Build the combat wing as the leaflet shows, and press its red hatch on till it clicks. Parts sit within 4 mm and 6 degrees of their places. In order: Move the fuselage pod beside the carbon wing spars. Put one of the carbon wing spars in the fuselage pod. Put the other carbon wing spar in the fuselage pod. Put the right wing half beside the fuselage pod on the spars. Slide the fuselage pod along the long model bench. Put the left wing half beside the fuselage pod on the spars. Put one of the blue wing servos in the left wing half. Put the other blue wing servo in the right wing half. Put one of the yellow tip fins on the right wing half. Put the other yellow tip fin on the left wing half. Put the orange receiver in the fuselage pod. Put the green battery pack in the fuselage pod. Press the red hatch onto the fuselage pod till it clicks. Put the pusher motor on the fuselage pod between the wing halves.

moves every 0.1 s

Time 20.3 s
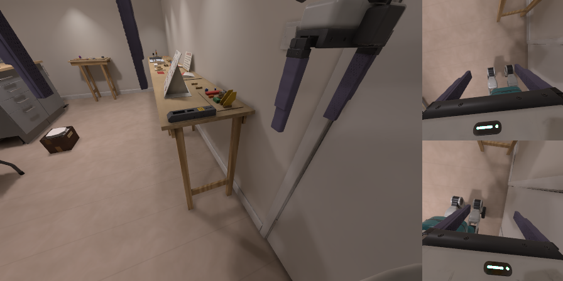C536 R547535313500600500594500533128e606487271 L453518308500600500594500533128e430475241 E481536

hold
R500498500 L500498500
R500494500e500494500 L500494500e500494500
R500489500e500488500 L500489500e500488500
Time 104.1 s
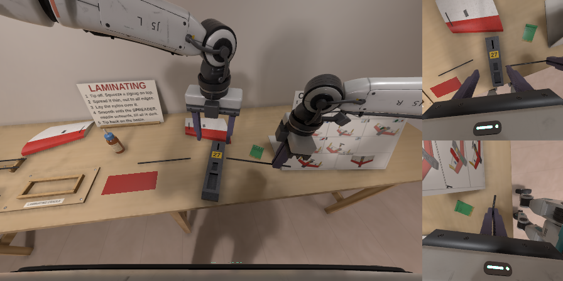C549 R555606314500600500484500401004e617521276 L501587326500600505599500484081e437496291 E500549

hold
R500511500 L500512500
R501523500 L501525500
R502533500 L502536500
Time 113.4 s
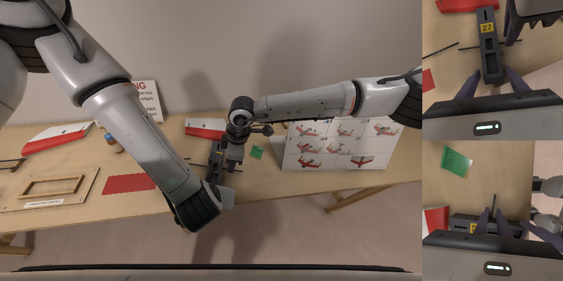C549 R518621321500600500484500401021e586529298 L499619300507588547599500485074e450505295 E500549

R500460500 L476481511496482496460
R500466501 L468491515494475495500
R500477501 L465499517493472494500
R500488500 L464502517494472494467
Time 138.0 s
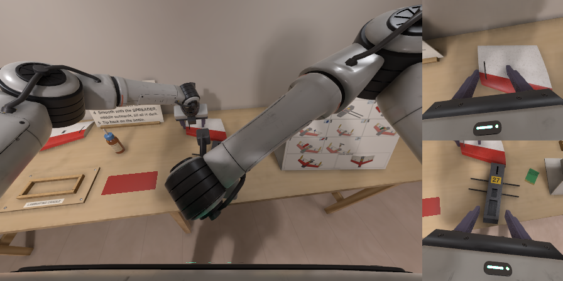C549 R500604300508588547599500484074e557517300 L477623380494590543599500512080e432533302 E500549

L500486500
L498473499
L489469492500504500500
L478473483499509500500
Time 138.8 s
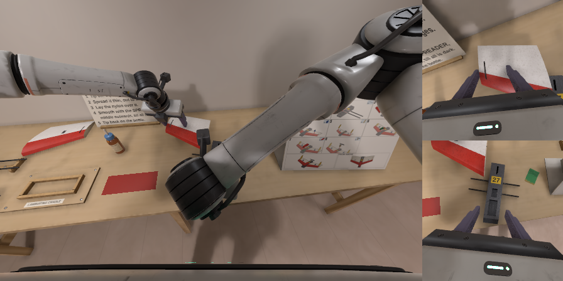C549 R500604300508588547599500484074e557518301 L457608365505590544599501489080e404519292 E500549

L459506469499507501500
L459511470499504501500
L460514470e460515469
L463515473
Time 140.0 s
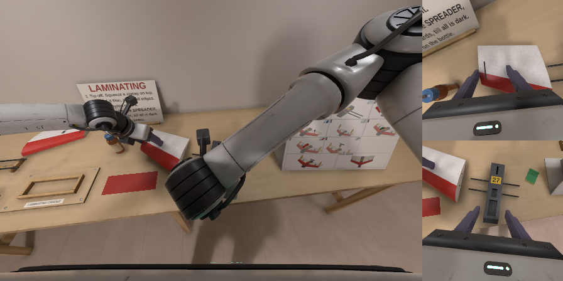C549 R500604300508588547599500484074e557518300 L435617349506590544599501483080e379528273 E500549

L500511500
L500514499
L500512500
L500507500
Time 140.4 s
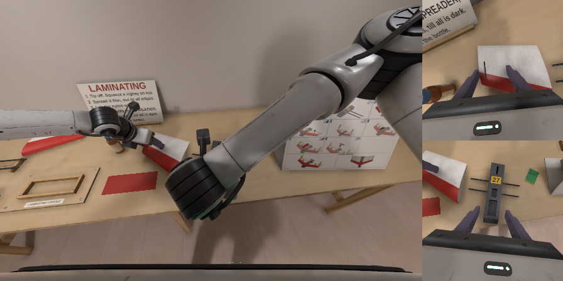C549 R500604300508588547599500484074e557518300 L435623349506590543599501483080e379530274 E500549

L500503500
hold
hold
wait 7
L506501498
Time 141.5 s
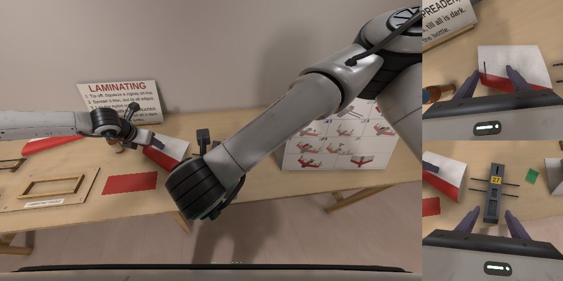C549 R500604300508588547599500484074e557518300 L435623349506590544599501483080e379531274 E500549

L513501497
L517501496
L515501497
L511501498
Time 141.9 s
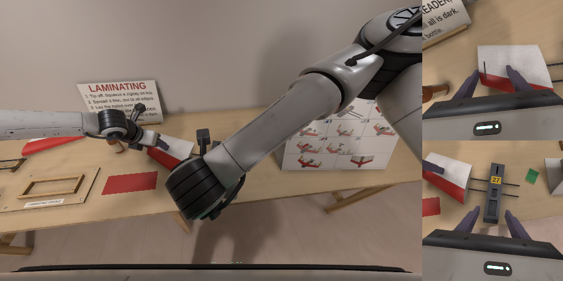C549 R500604300508588547599500484074e557518301 L440623347507590544599501483080e382531277 E500549

L506501499
L503501499
hold
L502501500
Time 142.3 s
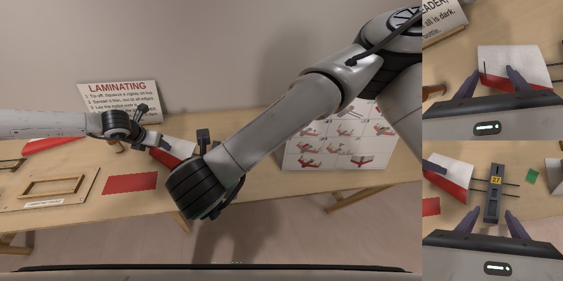C549 R500604300508588547599500484074e557518300 L443623347507590544599501483080e383531278 E500549

L502501501
L501501502
L501501502
L501501502
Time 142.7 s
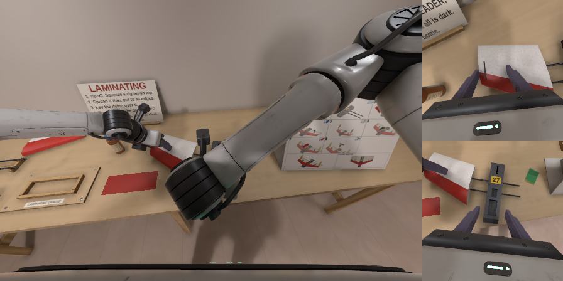C549 R500604300508588547599500484074e557518301 L443623347507590544599501483080e383531278 E500549

L502501502
L503501501
L504501500
L507501499
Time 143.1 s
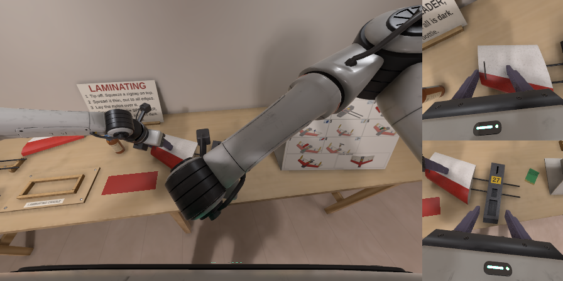C549 R500604300508588547599500484074e557518301 L445623347507590544599501483080e384531279 E500549

L509501498
L506501498
hold
hold
hold
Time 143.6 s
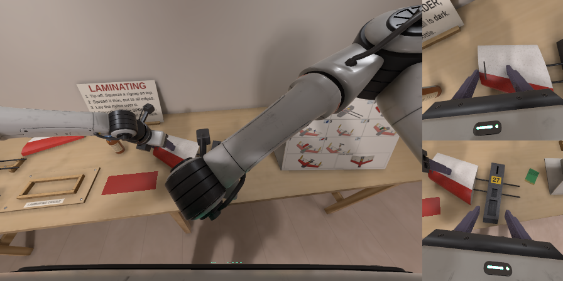C549 R500604300508588547599500484074e557518301 L447623347507590544599501483080e385531280 E500549

hold
L509501499
L518501497
L526501496e516498514
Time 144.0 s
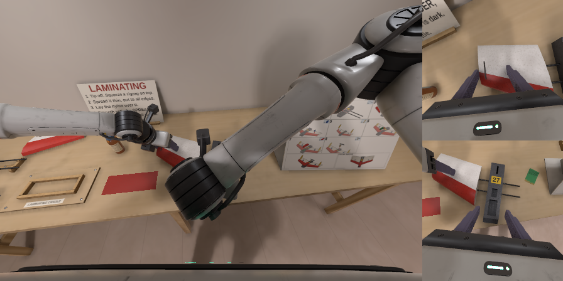C549 R500604300508588547599500484074e557518301 L452623346507590544599501483080e387531282 E500549

L529501495500500500503e518498515
L519501496
L506501499500500500506
L500501500
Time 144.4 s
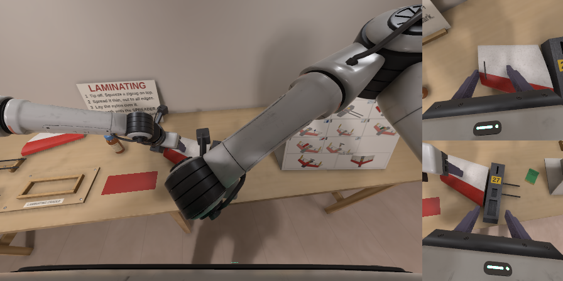C549 R500604300508588547599500484074e557517301 L459623345507590544599501483086e392531286 E500549

hold
hold
L500501501500500501503
hold
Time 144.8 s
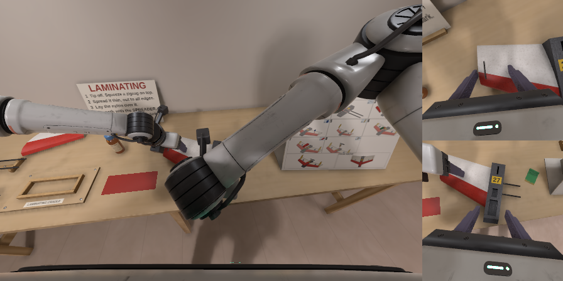C549 R500604300508588547599500484074e557517301 L459623345507590544599501483089e393531287 E500549

hold
hold
L499489500499500500500
L498478498499498499500
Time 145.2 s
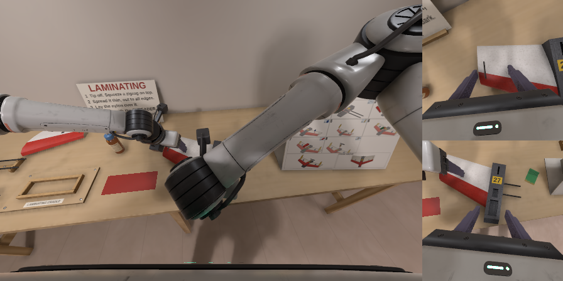C549 R500604300508588547599500484074e557517300 L459620344507590543599501483089e392530286 E500549

L492475487500491499500
L485479473500482500500
L482483465500477500500
L480486463500475500500
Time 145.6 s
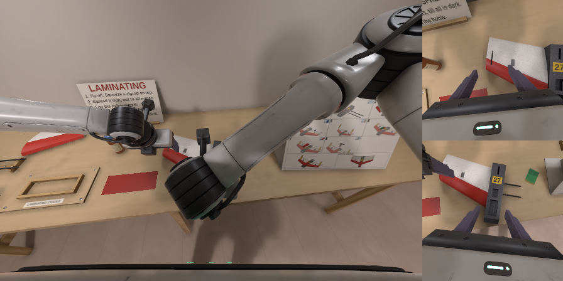C549 R500604300508588547599500484074e557517300 L452611332496590543599500511089e388526282 E500549

L479486462500475500500
L480487463500476500503e497491495
L484490470499481500500
L489493479499486501500
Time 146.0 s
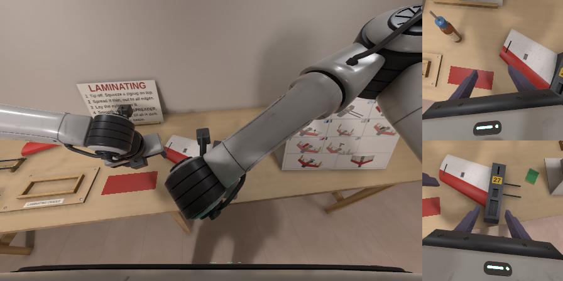C549 R500604300508588547599500484074e557517301 L445606318483590540591499541089e386523279 E500549

L494496489499492501500
L498499495
L499500498500499500500
hold
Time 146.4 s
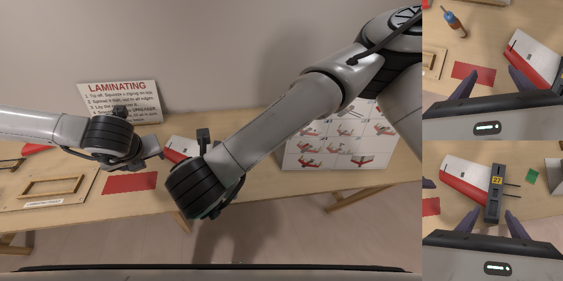C549 R500604300508588547599500484074e557517300 L444605316480590539589500546092e386522279 E500549

hold
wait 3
B500500498
B500500492
B500500484
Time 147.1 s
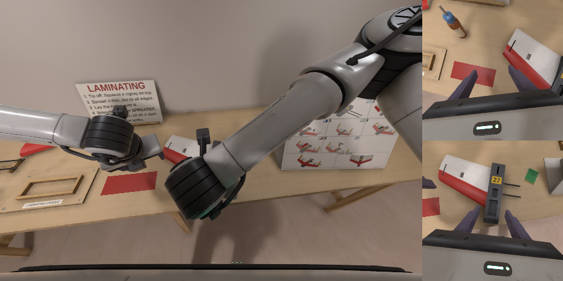C549 R500604300508588547599500484074e557517300 L444605316480590539589500546092e386522279 E500549

B500500475
L501500501 B500500467
B500500459
R501500500 B500500452
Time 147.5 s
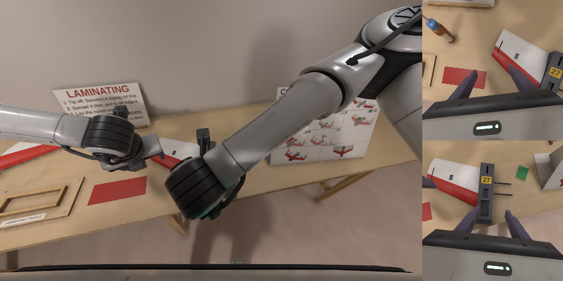C549 R500604300508588547599500484074e557517300 L444605316480590539589500546092e386522280 E500549

B500500445
B500500439
B500500433
L501500500 B500500429
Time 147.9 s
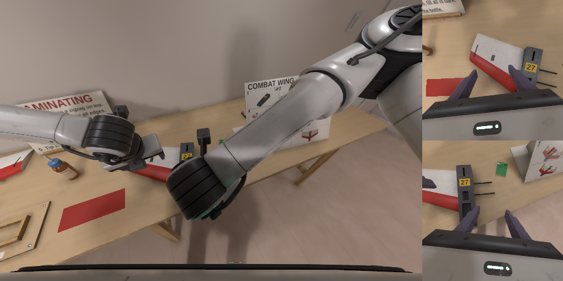C549 R500604300508588547599500484074e557517300 L444605316480590539589500546092e386522280 E500549

B500500425
B500500422
B500500420
B500500419
